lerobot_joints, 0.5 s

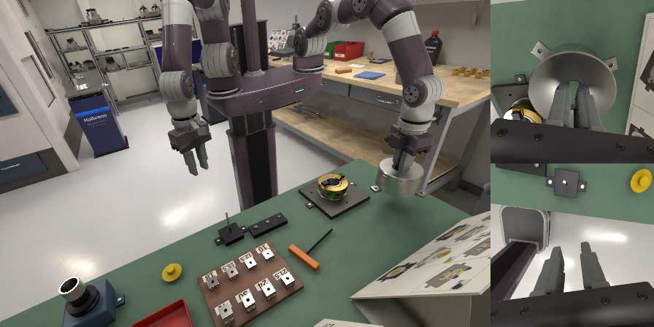R joints 40 -5 61 93 0 31 121, 300 -388 1063, 0 0 -100, 32 -95 0, 26. L joints -8 59 6 77 0 38 -98, 547 124 983, 0 0 -100, 96 -27 0, 12. Torso joints 859. Base. Camera 874 -485 1420, -78 32 -54, 45 89 -12
{"right_j1.pos": 40.0, "right_j2.pos": -5.2, "right_j3.pos": 61.1, "right_j4.pos": 92.6, "right_j5.pos": 0.2, "right_j6.pos": 31.0, "right_j7.pos": 121.4, "right_grip.pos": 27, "left_j1.pos": -7.5, "left_j2.pos": 58.6, "left_j3.pos": 6.4, "left_j4.pos": 76.9, "left_j5.pos": 0.0, "left_j6.pos": 38.0, "left_j7.pos": -98.0, "left_grip.pos": 12, "t1.pos": 858.5, "forward.pos": 0.0, "left.pos": 0.0, "turn_left.pos": 0.0}

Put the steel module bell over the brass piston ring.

{"right_j1.pos": 40.0, "right_j2.pos": -5.1, "right_j3.pos": 61.2, "right_j4.pos": 92.5, "right_j5.pos": 0.3, "right_j6.pos": 30.9, "right_j7.pos": 121.3, "right_grip.pos": 27, "left_j1.pos": -19.6, "left_j2.pos": 45.1, "left_j3.pos": 12.4, "left_j4.pos": 93.6, "left_j5.pos": 0.3, "left_j6.pos": 29.3, "left_j7.pos": -95.3, "left_grip.pos": 32, "t1.pos": 859.1, "forward.pos": -0.1, "left.pos": 0.0, "turn_left.pos": 0.0}
